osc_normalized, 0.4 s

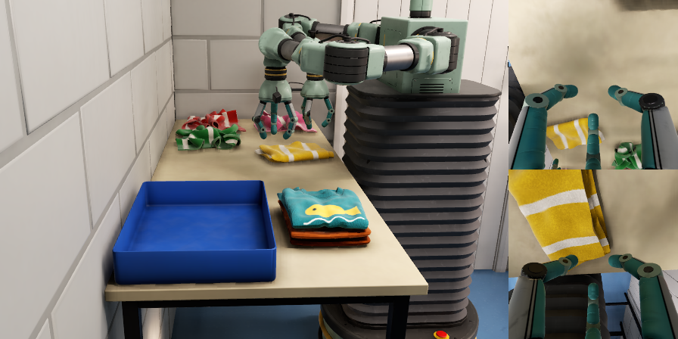R 310 -127 101, -1 -1 -100, -54 -84 1, 53, tips 0 -34 147, 30 18 147, -30 17 147. L 472 189 149, 0 0 -100, 89 46 0, 53, tips 0 34 147, 30 -17 147, -30 -17 147. Base. Camera 600 1597 506, -5 -95 -31, -100 5 1

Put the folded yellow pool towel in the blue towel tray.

[0.007, 0.089, 0.018, 0.000, -0.013, -0.384, 0.26, 0.000, 0.000, 0.000, 0.000, 0.000, 0.000, 0.000, 0.000, 0.000, -0.029, -0.110, -0.012, 0.001, -0.001, -0.305, 0.25, 0.000, 0.000, 0.000, 0.000, 0.000, 0.000, 0.000, 0.000, 0.000, 0.000, 0.000, 0.000]
